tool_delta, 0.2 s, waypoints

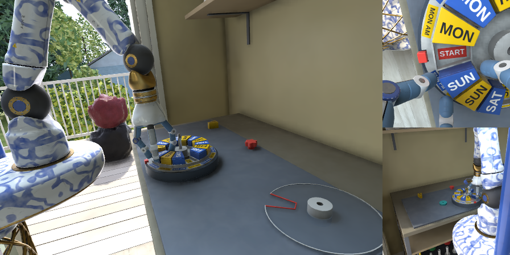R -123 239 574, 2 100 0, 95 -2 -32, 47, tips 0 -21 147, 46 26 147, -18 10 147. Base. Camera 318, -3 29 96, 100 10 0

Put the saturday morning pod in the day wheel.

R500500484500500500499i500500500m499500500
